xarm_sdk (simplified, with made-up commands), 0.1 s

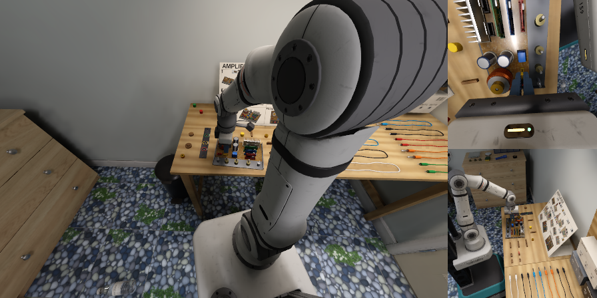R 402 21 51, -1 0 -100, -94 35 0, 4. Base. Head -14 50. Camera -1 132 552, 62 -15 -77, -24 -97 0
arm.set_servo_cartesian([402.0, 20.5, 51.0, 179.8, -0.3, -110.3])
arm.set_gripper_position(30)
base.move(0.0, 0.0, 0.0)
head.move(-13.9, 50.1)

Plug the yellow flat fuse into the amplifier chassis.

arm.set_servo_cartesian([402.3, 21.4, 41.8, 179.6, 0.0, -110.6])
arm.set_gripper_position(0)
base.move(0.1, 0.0, 0.0)
